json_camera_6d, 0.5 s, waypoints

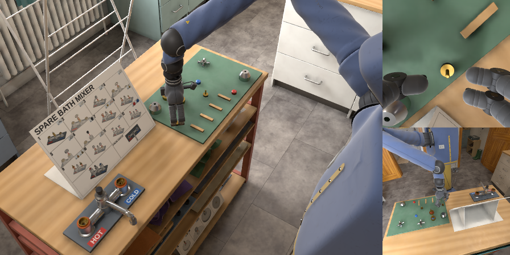R -62 -46 1575, 1 68 74, 16 72 -67, 44, tips 0 -34 158, 15 33 160, -15 33 160. Base. Camera 1192, -1 -67 -74
{"arm": {"position": [-0.062, -0.046, 1.575], "rotation": [0.986, -0.129, 0.102, 0.164, 0.725, -0.669], "gripper": 0.044, "thumb": [0.000, -0.034, 0.158], "index": [0.015, 0.033, 0.160], "middle": [-0.015, 0.033, 0.160]}, "base": [0.000, 0.000, 0.000]}

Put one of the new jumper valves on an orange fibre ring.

{"arm": {"position": [-0.060, -0.029, 1.591], "rotation": [0.986, -0.128, 0.102, 0.164, 0.727, -0.667], "gripper": 0.033, "thumb": [0.000, -0.028, 0.158], "index": [0.015, 0.028, 0.160], "middle": [-0.015, 0.028, 0.160]}, "base": [0.000, 0.000, 0.000]}
